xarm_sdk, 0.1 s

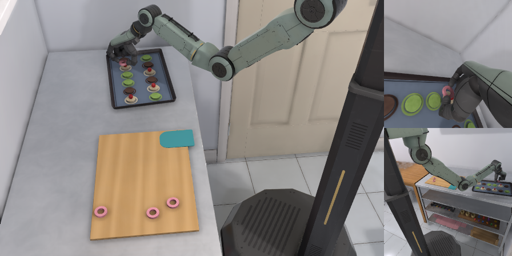R 811 -36 846, 2 0 -100, 100 9 2, 16, tips 22 31 128, 23 80 130, 8 52 85, -13 48 76. Base. Camera -112 1126 1796, 35 -66 -67, -89 -46 0
arm.set_servo_cartesian([811.1, -36.2, 846.0, 178.9, -0.2, 95.2])
arm.set_gripper_position(116)
arm.move_thumb(22.3, 31.1, 128.1)
arm.move_index(23.1, 79.7, 130.1)
arm.move_middle(8.4, 52.2, 85.3)
arm.move_ring(-13.5, 48.5, 75.8)
base.move(0.0, 0.0, 0.0)

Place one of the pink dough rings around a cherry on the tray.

arm.set_servo_cartesian([823.0, -58.5, 841.5, 178.8, 0.3, 94.7])
arm.set_gripper_position(110)
arm.move_thumb(22.2, 31.6, 127.8)
arm.move_index(23.0, 79.0, 130.2)
arm.move_middle(8.4, 52.2, 85.2)
arm.move_ring(-13.5, 48.5, 76.1)
